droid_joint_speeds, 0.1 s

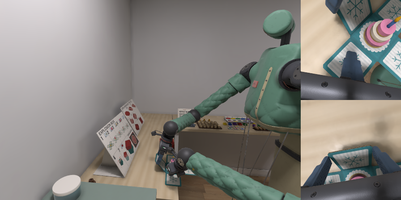R joints 44 13 -67 95 28 -93 66, 739 119 920, 33 0 -94, 0 -100 0, 86. L joints 20 50 -46 112 58 -55 -17, 661 206 883, 29 -49 -82, -86 -51 0, 0. Torso joints 881. Base. Camera 697 942 1457, 11 -97 -20, -99 -12 0

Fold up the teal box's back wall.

[0.00, 0.00, 0.00, 0.00, 0.00, 0.00, 0.00, 0.24, 0.00, 0.00, 0.00, 0.00, 0.00, 0.00, 0.00, 1.00, 0.000, 0.000, 0.000, 0.00]
